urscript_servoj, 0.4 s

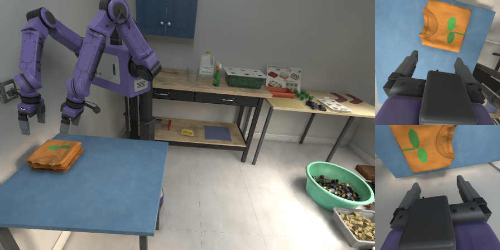R joints 131 -8 33 88 -23 -61 -51, 515 -36 1010, 9 -15 -98, 85 52 0, 94. L joints 153 -7 14 126 -136 20 86, 433 95 1011, 18 -29 -94, -86 -52 -1, 94. Torso joints 836. Base. Camera 848 910 1507, -77 -41 -49, -51 85 9
servoj([2.2803, -0.1386, 0.5747, 1.5377, -0.3983, -1.0560, -0.8838]) # right
rq_move(1) # right
servoj([2.6672, -0.1158, 0.2466, 2.1924, -2.3782, 0.3439, 1.4994]) # left
rq_move(0) # left
set_torso([0.836])
set_base([0.000, 0.000, 0.0000])

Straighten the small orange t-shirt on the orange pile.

halt
